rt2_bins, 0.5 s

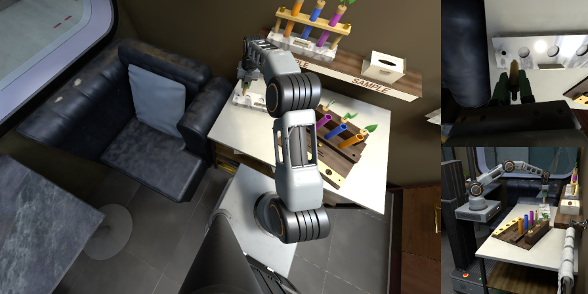R 548 347 132, 0 0 -100, 36 -93 0, 18. Base. Camera -10 193 701, 33 17 -93, 47 -88 0

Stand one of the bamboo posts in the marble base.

0 131 147 116 129 129 101 218 128 128 128
